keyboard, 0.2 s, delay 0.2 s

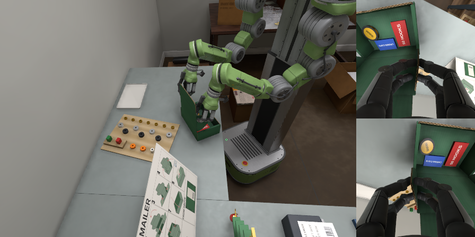R -21 689 818, -30 94 -17, 49 -1 -87, 0, tips 18 -11 144, 18 2 140, -18 8 143, -18 -5 141. L 57 689 630, -33 94 -8, 24 1 -97, 0, tips 18 10 142, 18 -3 139, -18 -13 142, -18 7 141. Base. Camera 852, -6 73 68, 100 8 0

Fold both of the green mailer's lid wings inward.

R> thumb 0 -3 2 index 0 3 2 middle 0 4 3 ring 0 -2 2 L> index 0 0 -1 middle 0 -2 3
